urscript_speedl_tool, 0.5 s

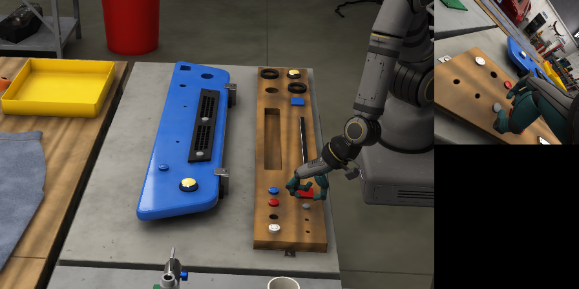R 221 946 1379, 0 100 0, -97 0 23, 16, tips 14 20 91, 14 60 92, 5 37 62. Base. Camera 969, 1 50 86, 100 -2 0

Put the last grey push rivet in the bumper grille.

speedl(in_tool([0.001, -0.004, 0.031, -0.02, -0.01, 0.00]), a=5)
rq_move(204)
set_thumb([0.000, 0.000, 0.000])
set_index([0.000, 0.000, 0.000])
set_middle([0.000, 0.000, 0.000])
set_base([0.000, 0.000, 0.000])
